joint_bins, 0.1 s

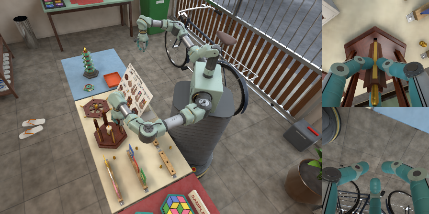R joints 119 53 -110 73 -117 123 -139, 531 -431 306, 0 0 -100, 44 -90 0, 24, tips 0 -20 147, 17 10 147, -17 10 147. L joints 91 44 -85 90 -129 118 132, 544 270 183, 0 0 -100, -59 81 0, 8, tips 0 11 145, 9 -6 146, -12 -7 146. Torso joints 320. Base. Camera 241 993 1241, 4 -65 -76, -99 -14 7

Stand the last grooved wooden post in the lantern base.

128 128 128 128 128 128 128 44 128 128 128 128 128 128 128 128 128 127 128 128 128 128 127 128 35 128 128 128 128 128 128 128 128 128 128 128 128 128
